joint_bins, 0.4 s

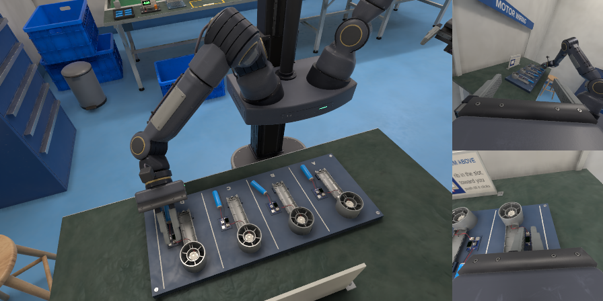R joints 13 52 -61 89 112 64 -123, 539 -553 21, 83 2 -55, 2 -100 -2, 13. L joints 40 6 0 118 64 88 56, 379 232 246, 41 -91 -7, -88 -42 21, 110. Torso joints 445. Base. Camera 832 -475 575, -67 15 -72, 28 96 -6

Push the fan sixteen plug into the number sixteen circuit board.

123 127 123 127 117 122 137 28 128 128 128 128 128 128 128 255 128 128 128 128
